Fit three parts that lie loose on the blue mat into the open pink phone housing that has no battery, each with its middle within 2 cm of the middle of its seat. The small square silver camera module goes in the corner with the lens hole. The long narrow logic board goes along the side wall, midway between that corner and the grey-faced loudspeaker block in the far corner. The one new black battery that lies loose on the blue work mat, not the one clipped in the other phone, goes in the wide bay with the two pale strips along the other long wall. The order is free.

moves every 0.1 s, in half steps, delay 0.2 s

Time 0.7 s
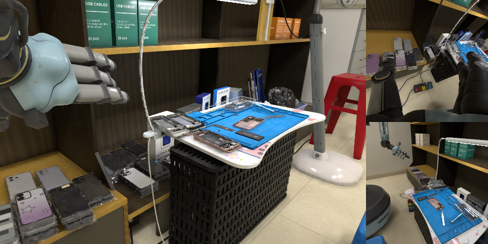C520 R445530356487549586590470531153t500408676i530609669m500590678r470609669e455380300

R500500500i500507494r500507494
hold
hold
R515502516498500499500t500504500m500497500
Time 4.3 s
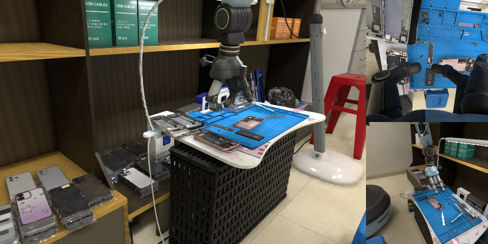C520 R534565466502600505567495574019t500476658i530619662m500518659r470620662e551391417

R503530503
R502514501
R500502500
hold
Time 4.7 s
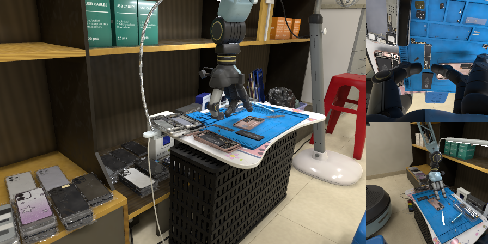C520 R536572467504600499567498575019t500477658i530619662m500520660r470619662e552400418

hold
hold
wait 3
R499510502t500499500m500502500
R498520506500502500500
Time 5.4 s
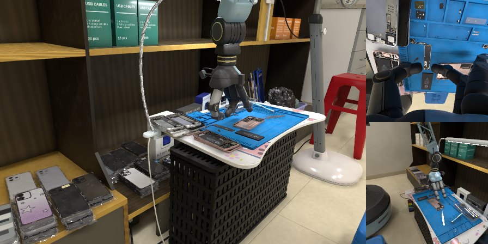C520 R535572467504600499567498575019t500477658i530619662m500520660r470619662e552400418

R495528507
R495526507500502500500t500499500
R496524505
R499520504
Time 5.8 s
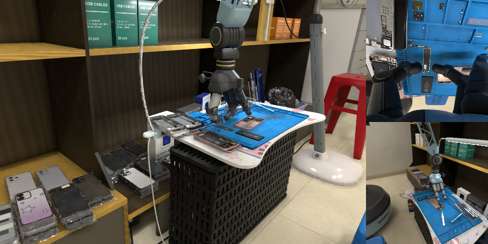C520 R535577468504600499568498574022t500477658i530619662m500521660r470619662e551405418

R500514500
R499508502
R500506500
R500506500
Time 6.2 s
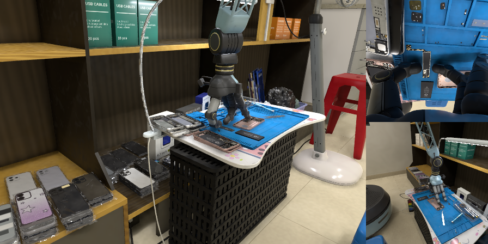C520 R534580469504600499568498574022t500476658i530619662m500521660r470619662e551409418

hold
hold
hold
Rt500502500i500505495m500498500
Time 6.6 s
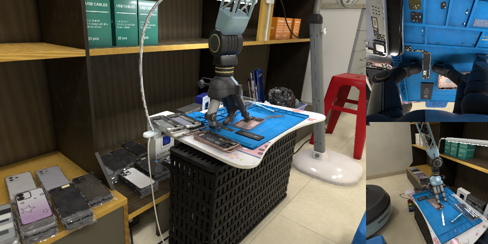C520 R534581469504600499568498574022t500476658i530619662m500521660r470619662e551409418

Rt500505500m500495500
hold
Rt500504500m500495500
Rt500503500m500495500
Rt500503500m500495500
Rt500499499i500505496m500499499
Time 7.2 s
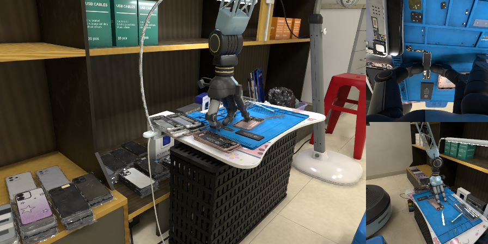C520 R534581469504600499568498574012t500481658i530619662m500516660r470619662e551409418

Rt500499499i500504496r500504497
Ri500503497
Rt500501500m500499500r500503498
hold
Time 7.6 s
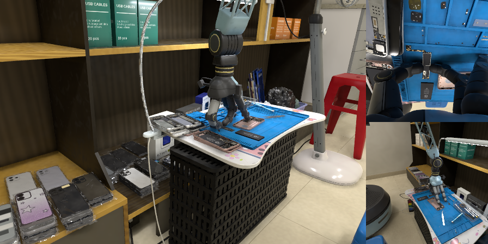C520 R534581469504600499568498574012t500480658i530619662m500515660r470622660e551409418

Ri500504497
Rm500498499
R503496503
R506492506
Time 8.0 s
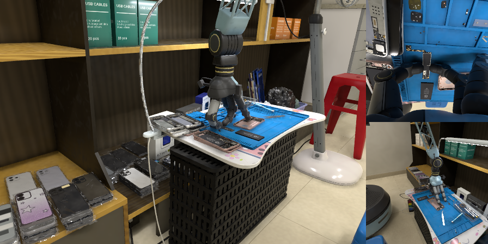C520 R534581469504600499568498574012t500481658i530619662m500515660r470621660e551409418

R510486508r500501499
R510482508
R506474506
R502472505
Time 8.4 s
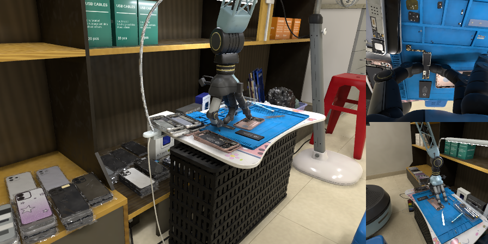C520 R536578470504600499568498574012t500480658i530621661m500515660r470620661e552407419

R501478503
hold
hold
hold
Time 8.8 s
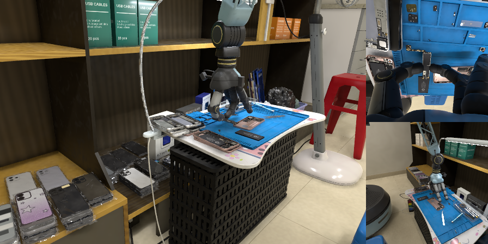C520 R536574471504600499568498574012t500480658i530621661m500515660r470620661e553404419

hold
hold
hold
hold
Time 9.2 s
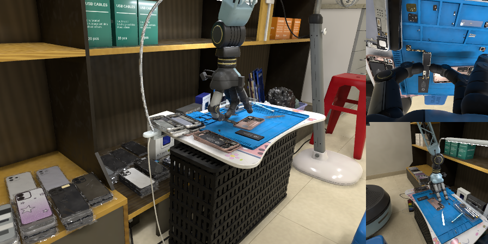C520 R536574471504600499568498574012t500480658i530621661m500515660r470620661e553404419

hold
hold
hold
hold
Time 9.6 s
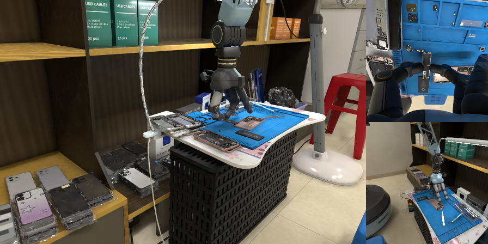C520 R536574471504600499568498574012t500480658i530621661m500515660r470620661e553404419

R506476502504496501500
R509454503508492501500
R515448505522480504500
R518466504533468508500
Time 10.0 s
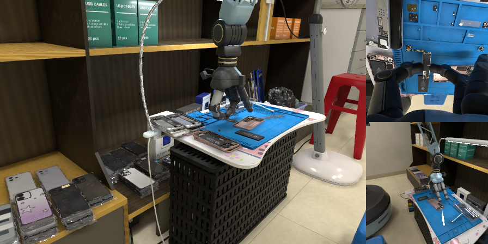C520 R537570471504600502566496575012t500480658i530621661m500515660r470620661e553399418

R520478503540460506500
R520484503540458502500
R516488504536456496500
R519492507531454492500
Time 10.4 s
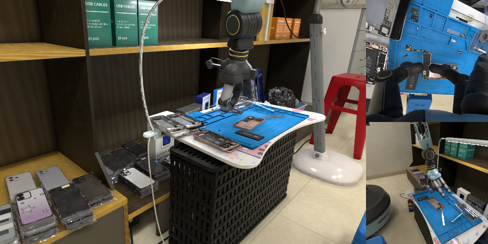C520 R541564473497596527545478587012t500480658i530621661m500515660r470620661e548388416

R518492509520450486500
R518494509514448479500e447510483
R519496511508448477500e454512486
R520500509504448476500
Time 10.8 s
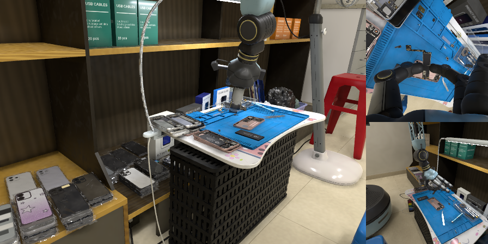C520 R544562475493592539510461592012t500480658i530621661m500515660r470620661e536389413

R521502512502450475500
R520506509501450475500
R516506510494454476500
R514508507486458480500
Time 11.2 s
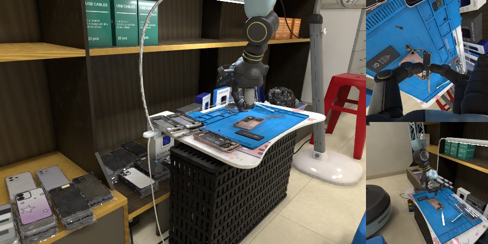C520 R548563477494592539470461587012t500480658i530621661m500515660r470620661e531392411

R513508507486468486500
R508506503488480492500e601492528
R501502503491488495500e591490520
R503502503492490497500
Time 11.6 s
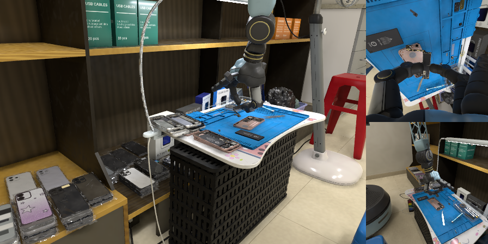C520 R551565477496595529446473580012t500480658i530621661m500515660r470620661e546391416

R503508499492492497500
R504506501494492498500e634518516
R502496507494490500500
R507492511494490498500
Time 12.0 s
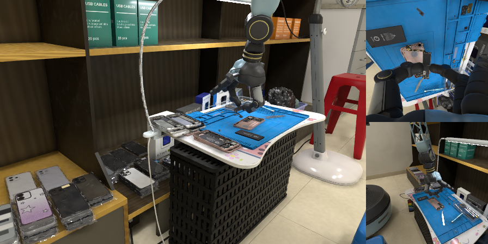C520 R551566478498597525440479577012t500480658i530621661m500515660r470620661e568392420

R506498506494492498500
R497504501492490499500
R505510504486484497500e584550496
R512514508480478495500e592570493
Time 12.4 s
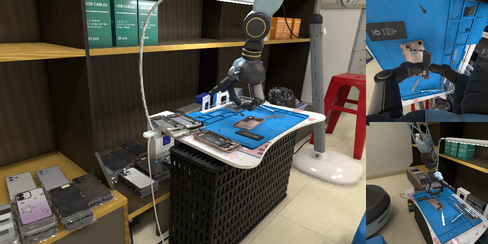C520 R552566479498598520435483574012t500480658i530621661m500515660r470620661e586396420

R509520510479476494500
R508528507484482498500
R505538504491490501500
R504532501496496501500
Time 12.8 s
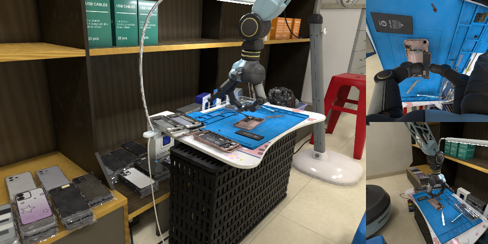C520 R554570480500600507424495565012t500480658i530621661m500515660r470620661e600410419

R500516500500498500500
R499504502
hold
hold
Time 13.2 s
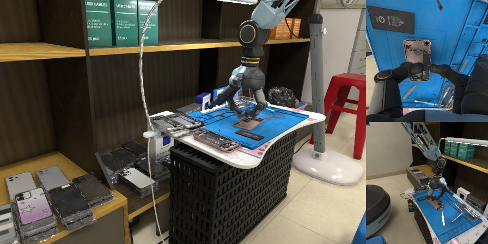C520 R555574481499600505423496564012t500480658i530621661m500515660r470620661e600415419

hold
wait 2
R501508498501498498500
R503514499501496498500
R503520499
